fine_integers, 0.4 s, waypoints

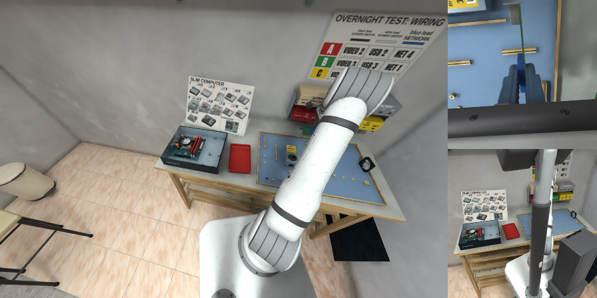R 530 -414 985, 0 0 -100, 95 -31 0, 8. Base. Camera 0 141 1536, 64 -8 -76, -12 -99 0
53019,-41405,98526,-25408,-18418,39,789,0,0,0

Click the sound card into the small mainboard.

53055,-26364,98761,-25418,-18358,56,0,-1,-3,-1
